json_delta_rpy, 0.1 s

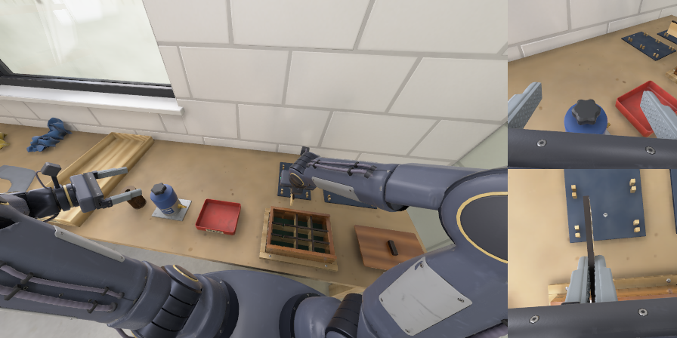R 460 -82 149, 43 -1 -90, -2 -100 0, 5. L 325 448 252, 75 -55 -36, -60 -80 -3, 110. Base. Camera 50 13 672, 67 10 -74, 14 -99 0

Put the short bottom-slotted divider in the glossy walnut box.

{"right": {"position": {"x": -26.4, "y": 4.5, "z": 0.0}, "grip": 0.00}}
